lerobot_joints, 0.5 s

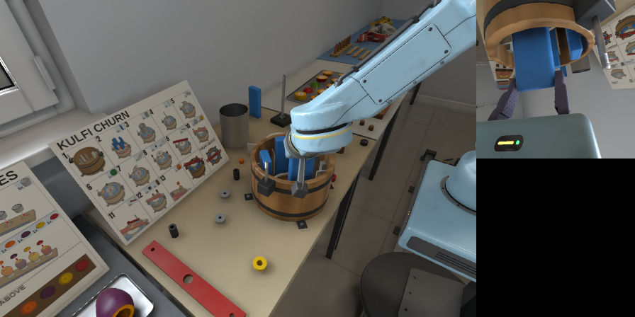R joints -63 30 -14 101 -58 70 100, 450 318 204, 46 -44 -77, 70 71 1, 55. Torso joints 472. Base. Camera 240 742 564, 52 -59 -62, -78 -62 -6
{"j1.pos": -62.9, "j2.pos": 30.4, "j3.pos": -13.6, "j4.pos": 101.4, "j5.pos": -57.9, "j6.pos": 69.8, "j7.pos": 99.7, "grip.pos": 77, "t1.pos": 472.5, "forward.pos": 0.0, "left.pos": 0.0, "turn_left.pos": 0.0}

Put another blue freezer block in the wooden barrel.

{"j1.pos": -62.8, "j2.pos": 35.1, "j3.pos": -13.4, "j4.pos": 104.2, "j5.pos": -57.8, "j6.pos": 63.0, "j7.pos": 107.6, "grip.pos": 64, "t1.pos": 472.5, "forward.pos": 0.0, "left.pos": 0.0, "turn_left.pos": 0.0}
